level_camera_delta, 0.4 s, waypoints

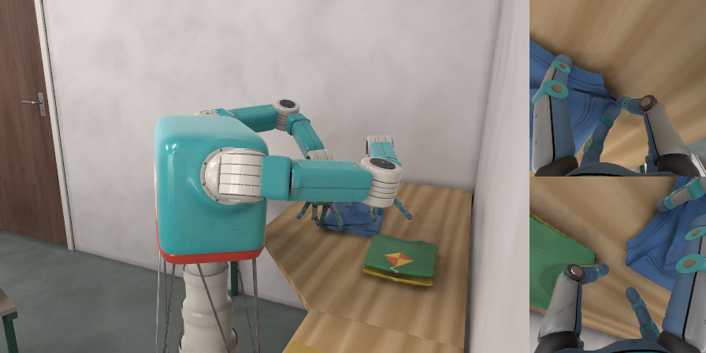R 342 479 1236, 6 100 7, 52 -9 85, 35, tips 0 -24 124, 96 0 109, 0 24 123, -96 0 108. L 183 540 1324, 6 99 9, -56 11 -82, 0, tips 0 7 121, 75 0 122, 0 -4 119, -81 0 120. Base. Camera 564, 0 28 96, 100 0 0

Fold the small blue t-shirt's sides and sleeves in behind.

R496531523501489500504t500498500i500500500m500502500r501500500 L500500500t500478483i500500500m500527476r496500497 B500500500
